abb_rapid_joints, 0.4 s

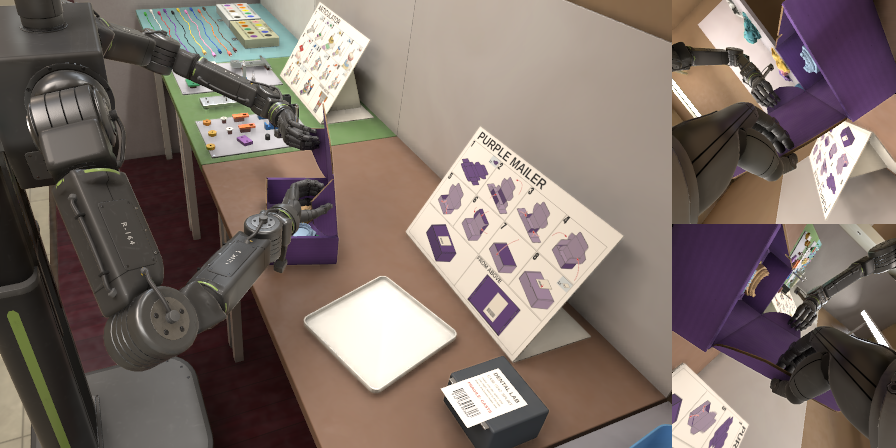R joints 8 54 -41 119 -45 -5 4, 497 -139 164, 99 9 -11, -9 100 0, 8, tips 13 29 103, 18 47 104, 3 51 104, -11 48 102, -23 50 91. L joints 55 48 -79 79 -9 46 -18, 574 108 164, 76 -64 -12, 65 76 0, 7, tips 14 -29 102, 18 -46 102, 4 -51 103, -11 -61 102, -23 -53 92. Torso joints 773. Base. Camera 122 -1001 807, 34 73 -59, 92 -38 6
T_ROB_R: MoveAbsJ [8.3,54.4,-41.2,119.3,-44.8,-5.2,3.6], vmax, fine, tool0;
T_ROB_R: g_MoveTo 7.9;
T_ROB_R: Set_thumb [12.6,28.7,103.0];
T_ROB_R: Set_index [17.6,47.2,103.6];
T_ROB_R: Set_middle [3.2,51.2,104.4];
T_ROB_R: Set_ring [-10.7,48.0,102.5];
T_ROB_R: Set_little [-23.4,50.2,91.5];
T_ROB_L: MoveAbsJ [54.6,47.6,-78.8,79.2,-8.9,45.6,-18.2], vmax, fine, tool0;
T_ROB_L: g_MoveTo 6.5;
T_ROB_L: Set_thumb [13.6,-29.4,102.0];
T_ROB_L: Set_index [17.7,-46.1,102.4];
T_ROB_L: Set_middle [3.6,-50.9,103.3];
T_ROB_L: Set_ring [-10.5,-61.2,101.7];
T_ROB_L: Set_little [-23.2,-53.1,91.7];
Set_torso [772.9];
Set_base [0.0,0.0,0.0];

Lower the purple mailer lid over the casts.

T_ROB_R: MoveAbsJ [19.2,55.6,-56.2,126.0,-31.1,-28.0,-2.7], vmax, fine, tool0;
T_ROB_R: g_MoveTo 0.0;
T_ROB_R: Set_thumb [14.7,44.8,97.6];
T_ROB_R: Set_index [16.6,40.6,101.5];
T_ROB_R: Set_middle [3.2,46.8,103.2];
T_ROB_R: Set_ring [-9.8,44.2,101.0];
T_ROB_R: Set_little [-23.4,48.1,91.4];
T_ROB_L: MoveAbsJ [54.6,52.8,-80.7,94.0,-8.7,25.0,-12.8], vmax, fine, tool0;
T_ROB_L: g_MoveTo 0.0;
T_ROB_L: Set_thumb [13.4,-39.7,98.9];
T_ROB_L: Set_index [17.2,-39.0,101.1];
T_ROB_L: Set_middle [3.6,-46.2,102.9];
T_ROB_L: Set_ring [-10.5,-58.9,101.7];
T_ROB_L: Set_little [-23.2,-46.8,91.7];
